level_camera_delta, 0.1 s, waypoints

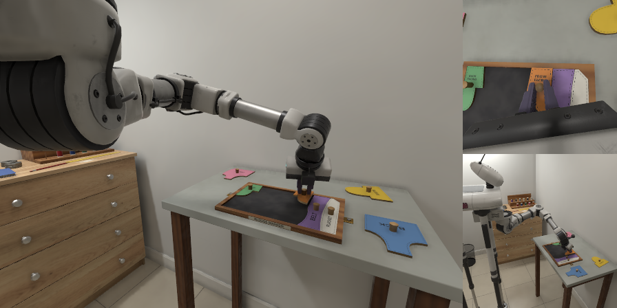R 219 239 588, 14 84 52, 97 0 -26, 16. Base. Camera 282, 0 21 98, 100 1 0

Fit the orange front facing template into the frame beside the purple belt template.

R501504501500499500484 B500500500
